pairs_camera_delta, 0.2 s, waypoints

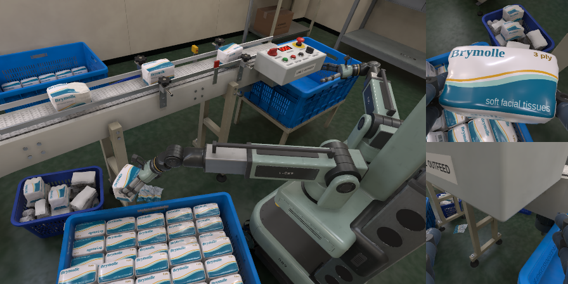R 570 -364 1373, -97 3 22, 14 -69 71, 126, tips 0 -75 146, 12 74 147, -12 74 147. L -310 148 985, -75 42 51, 16 -64 75, 102, tips 0 62 144, 12 -57 146, -12 -57 146. Camera 1389, 11 -71 -69

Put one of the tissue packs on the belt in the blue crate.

R: position x=+0 y=+0 z=+0 | L: position x=-33 y=+57 z=+3 rotation rx=+1.0 ry=-8.5 rz=-7.6 grip=-15 thumb thumb_x=+0 thumb_y=-4 thumb_z=+1 index index_x=+0 index_y=+4 index_z=+0 middle middle_x=+0 middle_y=+4 middle_z=+1
